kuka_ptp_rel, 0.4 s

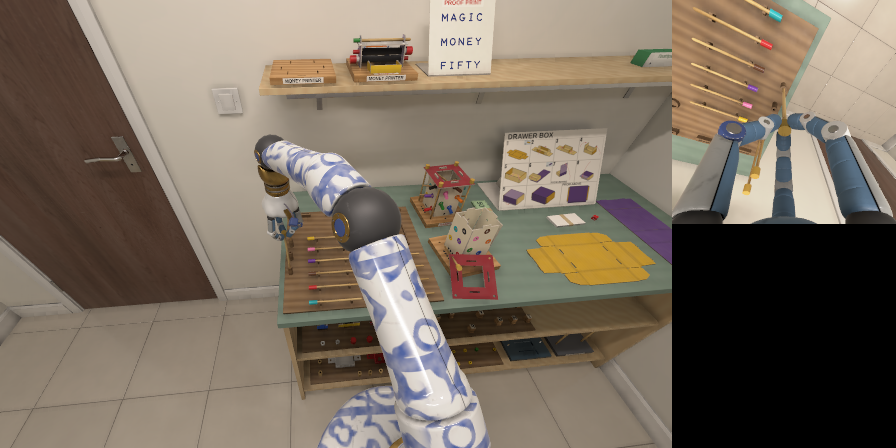R joints -18 49 18 57 -14 75 -54, 594 276 997, 1 2 -100, 4 100 2, 9, tips 0 -12 146, 11 7 146, -12 6 146. Torso joints 534. Base. Head -2 43. Camera 23 149 1563, 73 -2 -68, -3 -100 0

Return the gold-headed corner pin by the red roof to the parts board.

PTP_REL {A1 0.00, A2 0.42, A3 -0.09, A4 0.86, A5 -0.11, A6 -1.26, A7 0.15}
GRIP(0.0)
